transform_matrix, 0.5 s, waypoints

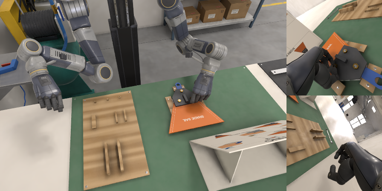R 458 -334 136, 37 -12 -92, 82 51 26, 10, tips 18 29 106, 18 65 108, 6 43 74, -10 40 66, -21 39 59. L 451 236 13, -1 -14 -99, -84 54 -7, 0, tips 17 -36 105, 18 -59 107, 6 -44 67, -10 -40 59, -21 -40 54. Base. Camera 909 -79 699, -61 11 -78, 22 98 -3
right matrix: -0.440 0.816 0.375 0.458 0.849 0.514 -0.124 -0.334 -0.294 0.264 -0.919 0.136; gripper: 0.010; thumb: 0.018 0.029 0.106; index: 0.018 0.065 0.108; middle: 0.006 0.043 0.074; ring: -0.010 0.040 0.066; little: -0.021 0.039 0.059
left matrix: -0.545 -0.838 -0.007 0.451 -0.829 0.541 -0.142 0.236 0.123 -0.072 -0.990 0.013; gripper: 0.000; thumb: 0.017 -0.036 0.105; index: 0.018 -0.059 0.107; middle: 0.006 -0.044 0.067; ring: -0.010 -0.040 0.059; little: -0.021 -0.040 0.054
base: 0.000 0.000 0.000

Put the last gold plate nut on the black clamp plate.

right matrix: -0.433 0.822 0.370 0.458 0.856 0.504 -0.118 -0.334 -0.283 0.265 -0.922 0.136; gripper: 0.011; thumb: 0.018 0.029 0.107; ring: -0.010 0.040 0.065
left matrix: -0.157 -0.988 -0.006 0.450 -0.978 0.156 -0.141 0.236 0.140 -0.016 -0.990 0.012; gripper: 0.007; thumb: 0.017 -0.032 0.105; index: 0.020 -0.064 0.107; middle: 0.006 -0.044 0.068; ring: -0.010 -0.040 0.061; little: -0.021 -0.040 0.055
